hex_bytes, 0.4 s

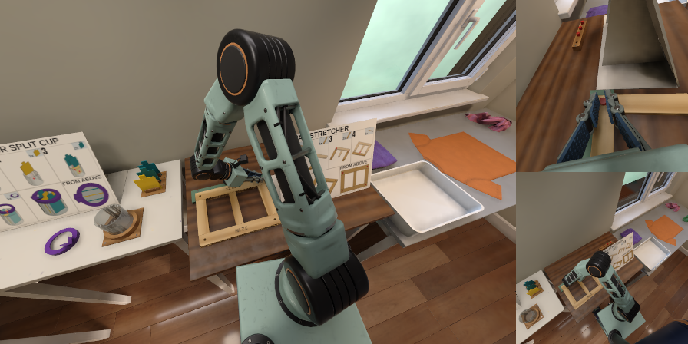R 3 590 459, 64 67 38, 52 -1 -86, 15. Base. Camera 643, 0 77 64, 100 0 0

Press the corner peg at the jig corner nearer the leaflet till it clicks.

7EC7FE80F800800800D3B800800800
